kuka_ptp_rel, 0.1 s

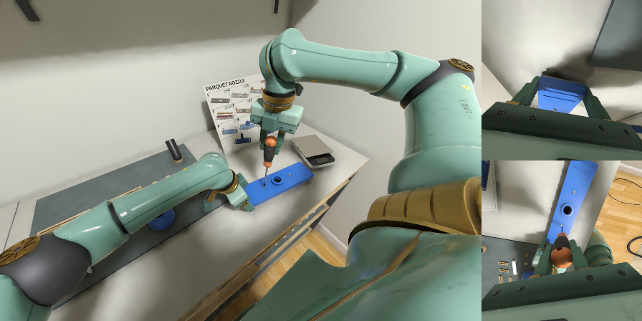R joints 126 73 -100 126 145 -120 -20, 390 -320 217, -1 0 -100, -91 -41 1, 31. L joints 82 -15 -92 70 98 -72 5, 400 -241 26, -7 -43 -90, 99 -15 0, 79. Torso joints 262. Base. Head -37 44. Camera 164 -49 500, 57 -43 -70, -60 -80 0

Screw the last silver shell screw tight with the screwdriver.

R: PTP_REL {A1 -1.33, A2 -0.07, A3 0.09, A4 -0.10, A5 -1.25, A6 0.84, A7 -0.55}
R: GRIP(21.9)
L: PTP_REL {A1 -0.81, A2 -0.17, A3 -0.21, A4 -0.95, A5 -0.20, A6 0.49, A7 -0.95}
L: GRIP(69.4)
SET_torso({t1 5.0})
